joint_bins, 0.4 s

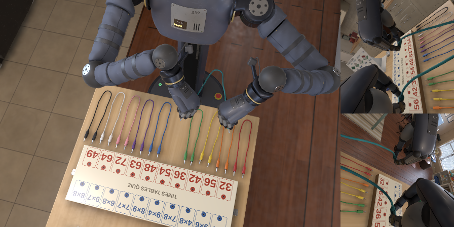R joints 73 9 -52 113 56 -99 14, 458 63 298, 23 -11 -97, 43 90 0, 0, tips 14 36 125, 16 58 126, 6 44 65, -10 42 58, -22 41 52. L joints 62 57 -33 124 87 -86 -13, 460 206 298, 23 11 -97, -41 91 0, 1, tips 13 -35 124, 16 -57 126, 7 -45 64, -10 -42 57, -22 -41 52. Torso joints 795. Base. Camera 854 120 1291, -36 -10 -93, -23 97 -1

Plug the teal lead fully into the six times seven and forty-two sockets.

129 128 128 127 129 128 128 0 128 128 128 128 128 128 128 128 128 128 128 128 128 128 128 129 127 129 127 128 127 128 0 128 128 128 128 128 128 128 128 128 128 128 128 128 129 129 124 128 128 128
